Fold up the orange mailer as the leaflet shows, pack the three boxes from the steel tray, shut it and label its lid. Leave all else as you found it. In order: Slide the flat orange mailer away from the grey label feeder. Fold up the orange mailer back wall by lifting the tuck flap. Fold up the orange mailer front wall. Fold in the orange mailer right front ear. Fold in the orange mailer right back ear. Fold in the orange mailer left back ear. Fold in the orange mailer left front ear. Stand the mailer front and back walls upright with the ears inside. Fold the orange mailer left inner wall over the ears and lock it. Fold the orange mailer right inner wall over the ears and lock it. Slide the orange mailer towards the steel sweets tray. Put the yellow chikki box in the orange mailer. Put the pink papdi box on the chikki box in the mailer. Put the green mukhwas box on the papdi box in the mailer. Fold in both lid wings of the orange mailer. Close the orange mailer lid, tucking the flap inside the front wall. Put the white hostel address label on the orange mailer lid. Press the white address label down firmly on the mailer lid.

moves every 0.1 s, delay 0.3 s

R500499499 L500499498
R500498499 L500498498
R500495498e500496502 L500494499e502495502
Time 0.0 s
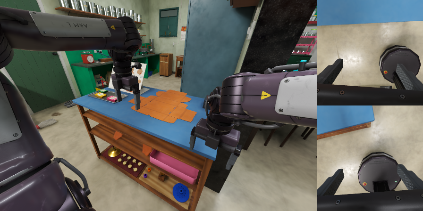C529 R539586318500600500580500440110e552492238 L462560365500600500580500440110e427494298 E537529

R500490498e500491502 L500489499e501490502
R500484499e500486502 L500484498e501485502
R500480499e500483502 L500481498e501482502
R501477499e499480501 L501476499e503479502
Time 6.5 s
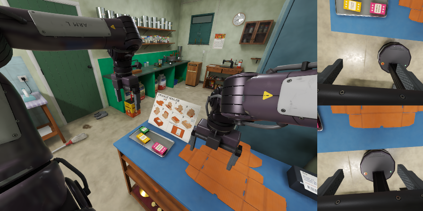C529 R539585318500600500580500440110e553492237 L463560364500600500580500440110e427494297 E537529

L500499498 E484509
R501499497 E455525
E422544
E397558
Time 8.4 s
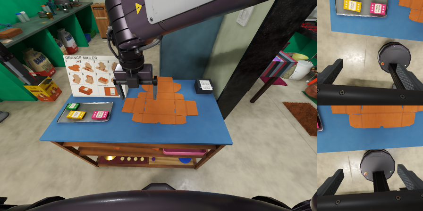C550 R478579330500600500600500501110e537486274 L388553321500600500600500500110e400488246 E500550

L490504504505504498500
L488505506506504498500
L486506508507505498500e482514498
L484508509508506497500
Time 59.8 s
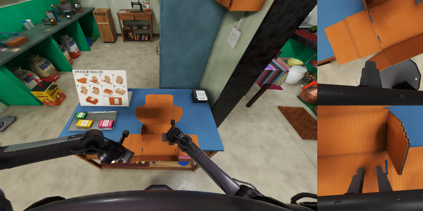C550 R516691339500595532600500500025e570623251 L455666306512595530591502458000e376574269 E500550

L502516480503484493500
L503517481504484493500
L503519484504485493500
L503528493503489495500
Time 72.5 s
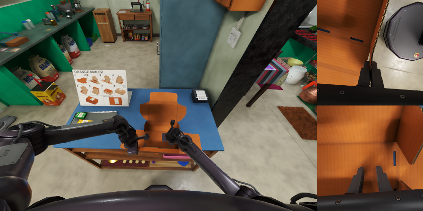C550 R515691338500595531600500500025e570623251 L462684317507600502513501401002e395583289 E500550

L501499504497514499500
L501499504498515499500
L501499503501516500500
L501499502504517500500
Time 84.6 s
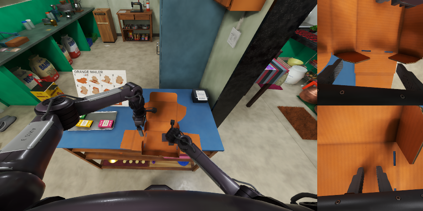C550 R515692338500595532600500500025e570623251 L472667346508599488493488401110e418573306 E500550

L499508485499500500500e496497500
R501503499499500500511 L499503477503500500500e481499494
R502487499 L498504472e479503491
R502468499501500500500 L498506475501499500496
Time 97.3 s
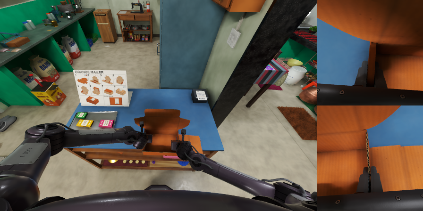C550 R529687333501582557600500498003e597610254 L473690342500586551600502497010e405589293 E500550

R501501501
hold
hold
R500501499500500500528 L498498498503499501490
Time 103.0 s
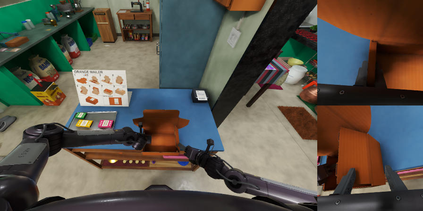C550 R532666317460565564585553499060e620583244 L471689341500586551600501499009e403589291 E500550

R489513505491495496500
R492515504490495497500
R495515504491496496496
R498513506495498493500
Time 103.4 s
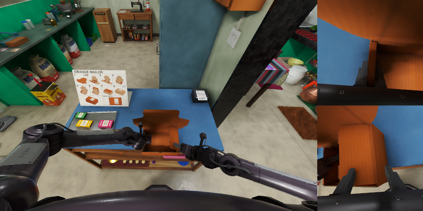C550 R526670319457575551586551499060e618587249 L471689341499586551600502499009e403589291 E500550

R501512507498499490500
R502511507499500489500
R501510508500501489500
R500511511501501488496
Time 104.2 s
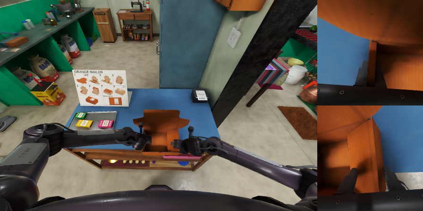C550 R524680325474588539596529499052e608597260 L471689341499586551600501499009e403589291 E500550

R501509515503501489500e483506517
R501508515504501489500
R501506514504501491500
R501503513505500495500
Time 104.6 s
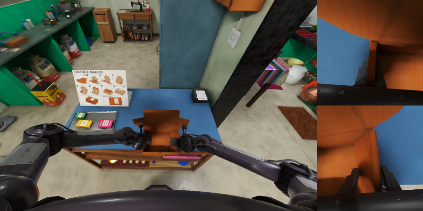C550 R524685331489590542599513499047e600602265 L472689340499586551600501499009e403589291 E500550

R502499510506500498479
R505498504
R508498500501500500460
R508498499500500500460
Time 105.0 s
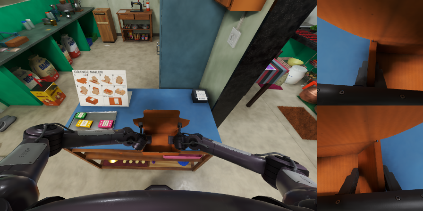C550 R524688338500588547600500499047e595603271 L472689340500586551600501499009e404589290 E500550

R507497499500500500460
hold
hold
hold
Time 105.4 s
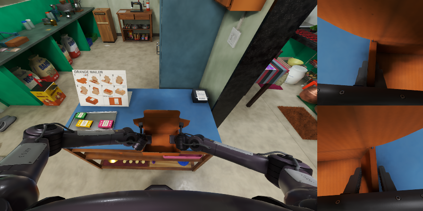C550 R526687339500587550600501499029e597602271 L472689340500586551600501498009e403589291 E500550

R499499499501500499500
hold
R500500499
R500500499
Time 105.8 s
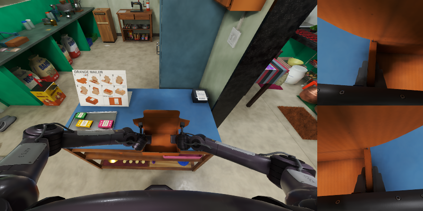C550 R528687339500587550600501499009e598601270 L472689340500586551600501498009e403589291 E500550

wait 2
R500505499500500498506
R501511499501500496500
R502516499501500494500
R502520499501501493506
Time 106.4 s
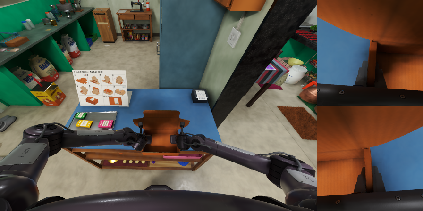C550 R528687339501587550600500499009e598602270 L472689340500586551600501498009e403589291 E500550

R503522498
R503523497500501494506
R503523497
R500501501500500500500 L500501501500500500500
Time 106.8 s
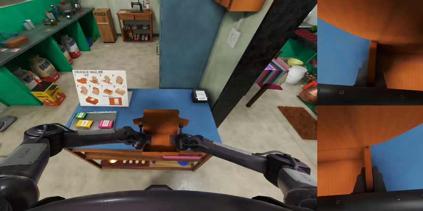C550 R528689341503586550600497499011e596602272 L471690341499588548600501499009e404590291 E500550

R500500501
hold
hold
R500500500502500498506
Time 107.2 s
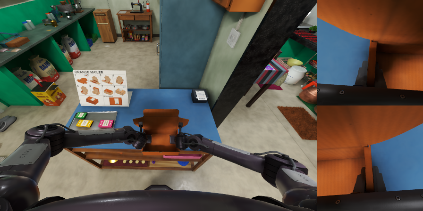C550 R528690341503587548600497500011e596603272 L472690341500588548600501499009e404590292 E500550

R500500500502500498525
R501500499502501498500
R502498497503502497500
R502495496503502498500
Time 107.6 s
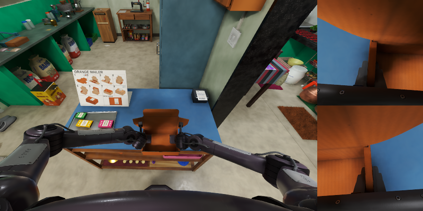C550 R527690340502587549600498500010e596603271 L471690341499587548600501499009e404589291 E500550

R500492496502501502500
R499480497501501503500
R499466495499500501500
R503460494e507497492
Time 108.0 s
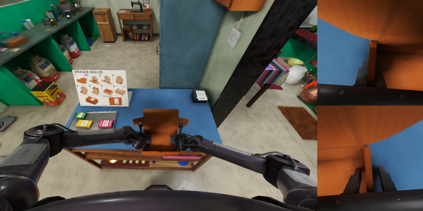C550 R528689339504586550600496499035e596603271 L471690340499588548600501499009e404589290 E500550

R506461496499500500500e506498492
R514468503501500500500 L500500507
R524476511503500500500 L500500520
R531481517504500500500 L500500530
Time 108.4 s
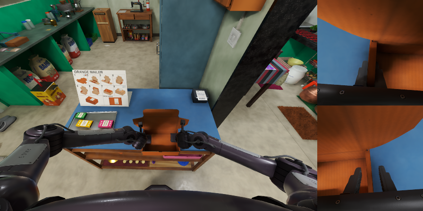C550 R528676338502587550600499498035e600601267 L471690340499588548600501499009e404590290 E500550

R535484520505500500500 L500500532e514498510
R536484520506500500500 L500500531
R536484520506500499500 L499500530
R526487514505500499500 L499500530
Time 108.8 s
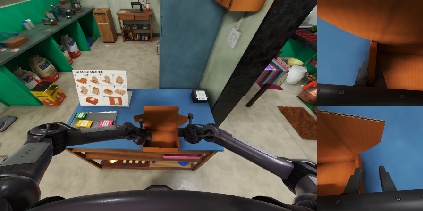C550 R538665342502585553600499498035e606597264 L472690348500588548600501499009e406590292 E500550

R511494506 L499500531
L499500522
L499499510
hold
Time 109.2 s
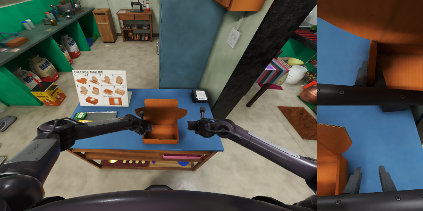C550 R552659350502580560600498498035e613588261 L471690362500588548600501499009e412589296 E500550

hold
hold
hold
hold
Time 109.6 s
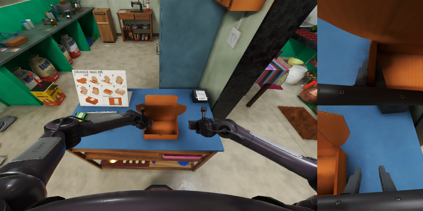C550 R552659351502580560600498498035e614588260 L472690367500588547600501499009e416589297 E500550

R501499498 L500500499
hold
R500499498
hold
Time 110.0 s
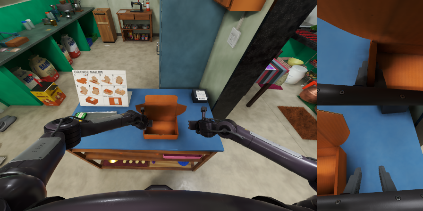C550 R552659350502580560600498498035e614588260 L472690367500588548600501499009e415589297 E500550

hold
hold
B501507499
B504520498
B507534498
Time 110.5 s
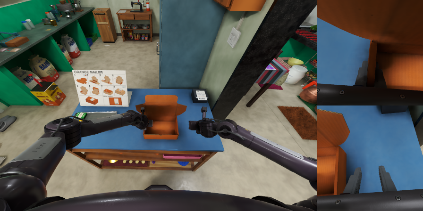C550 R553658350502580560600498498035e614588260 L472690367500588547600501499009e416590297 E500550

B509545498
L493501500 B511553497
B512557496
B511557496
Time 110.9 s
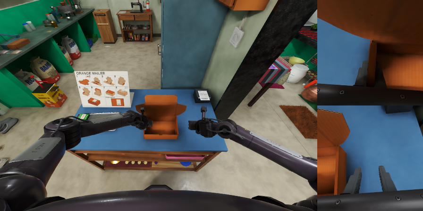C550 R551659350502580560600499498035e613588261 L470690368499588548600501499009e415590297 E500550

B510553497
B509546497
B508537498
B505525498
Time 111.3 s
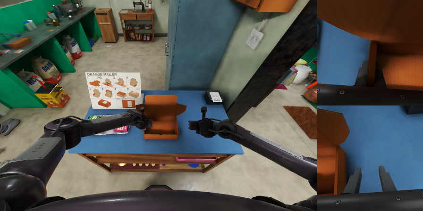C550 R553658350503580560600498498035e618588260 L472690367499588547600501500009e419589296 E500550

B502511499
hold
hold
hold
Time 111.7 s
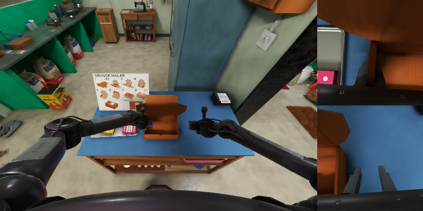C550 R554658350503580560600498498035e617588260 L473690367500588547600501499009e418589296 E500550

hold
hold
hold
hold
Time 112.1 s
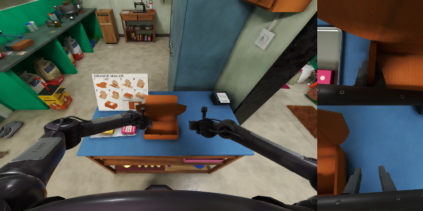C550 R552659350502580560600499498035e613587260 L471690367499588548600501499009e414590297 E500550

hold
hold
R500483499 L500499499500500500526
R499466499
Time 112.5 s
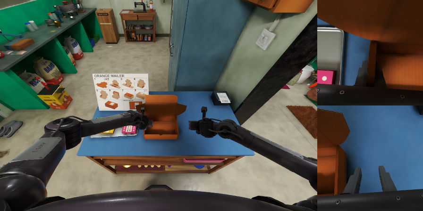C550 R553658350503580560600498498035e614588260 L472690367499588548600501499009e416590297 E500550

R499459500 L499499499
R499461499 L499496498
R499461499 L499479495499500500500
R499463499e495497516 L499460491498500499500
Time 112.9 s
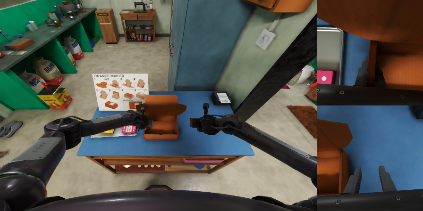C550 R553649350502580560600498498035e615586260 L472690367499588547600501499009e416590297 E500550

R499477499 L497451489
R499492499 L494452487499499499500e481483500
L487453488501499500500
L480456488503500500500
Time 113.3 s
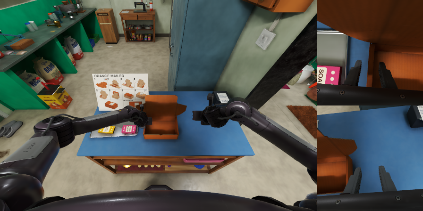C550 R553633350502580560600498498035e614585264 L471679364500589546600500499035e411587296 E500550

L475458488504500500500
L472458488505500500500
R499499499 L471459488506500500500e470479482
L471459488506500500500
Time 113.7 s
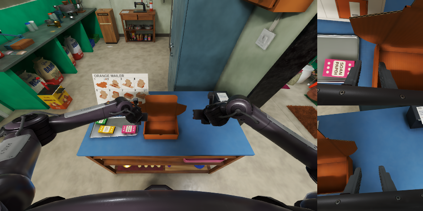C550 R553633350502580560600498498035e614585265 L465659359500588548600500500035e399579294 E500550

L472459488506500500500
L475462489505500500500
L485477493
L495493497
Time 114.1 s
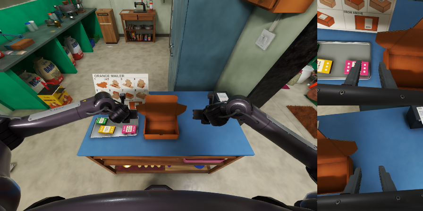C550 R553633350503580560600498498035e614585265 L453641355500583556600500500035e386571285 E500550

L500499500
hold
hold
hold
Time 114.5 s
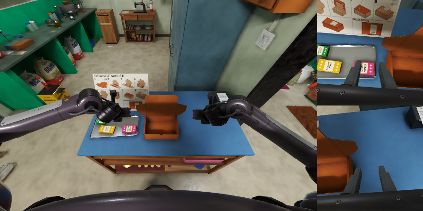C550 R553633350503580560600498498035e614585266 L448633352500581559600500500035e379566279 E500550

hold
R500498498
hold
hold
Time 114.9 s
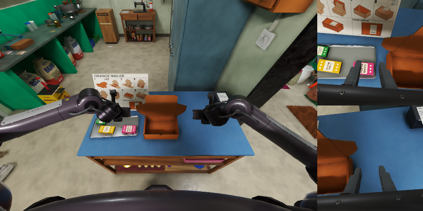C550 R553633350503580560600498498035e614585266 L448633352500581558600500500035e379566279 E500550

hold
R499501499 L500501499
R499507499e498510501 L500507499e501507502
R500515498e499518501 L500515499e501515502
R500521499e499522501 L500521499e501521501
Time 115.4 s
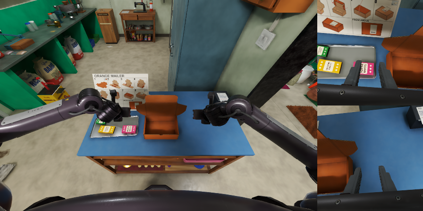C550 R553633350503580560600498498035e614585266 L448633352500581558600500500035e379566279 E500550

R500525500e500522499 L500525499e501523500
R500523499e500521499 L500523499e501522500
R501519498e500520501 L499519498e501520501
R500518499e499521502 L500518498e501520501
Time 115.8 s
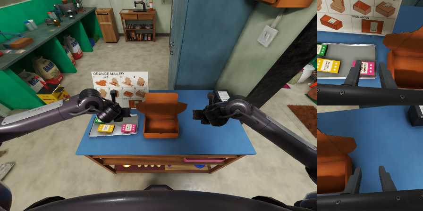C550 R553633350503580560600498498035e614585265 L448634353500581558600500500035e379566279 E500550

R500519499e499522502 L500519499e501521501
R500519499e499522502 L500519500e501521501
R500519499e499522502 L500519499e501521501
R500516499e498522503 L500516499e501520502
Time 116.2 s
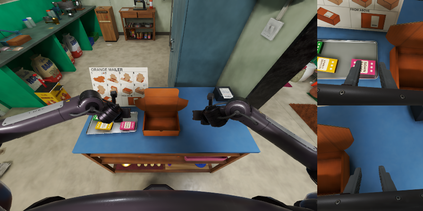C550 R553635350503580560600498498035e614585265 L447635352500581558600500500035e379566279 E500550

R500509499e498516504 L500509499e501514502
hold
hold
hold
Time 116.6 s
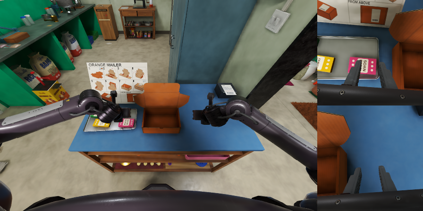C550 R553634350503580560600498498035e614585265 L447634352500581558600500500035e379566279 E500550

hold
hold
hold
Le501492504
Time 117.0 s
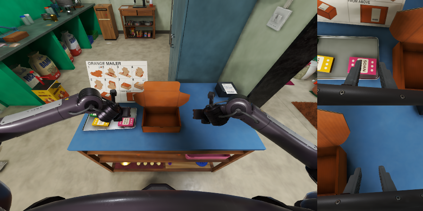C550 R553633350503580560600498498035e614585266 L447633353500581559600500500035e379566279 E500550

Le501486506
Le502483507
Le502484507
hold
R499499499
